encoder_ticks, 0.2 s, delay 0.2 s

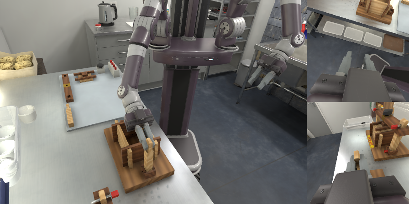R joints 20 35 78 29 116 44 -144, 646 -258 181, 86 34 -38, 37 -93 1, 14. L joints 29 4 41 107 62 49 -143, 396 205 273, 31 -59 -75, -89 -46 0, 36. Torso joints 798. Base. Camera 1088 -285 673, -81 7 -58, 5 100 4
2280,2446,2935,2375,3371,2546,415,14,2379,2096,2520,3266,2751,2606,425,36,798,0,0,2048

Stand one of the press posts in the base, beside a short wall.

2280,2449,2935,2372,3374,2547,413,32,2379,2097,2519,3266,2751,2606,426,36,798,0,0,2048
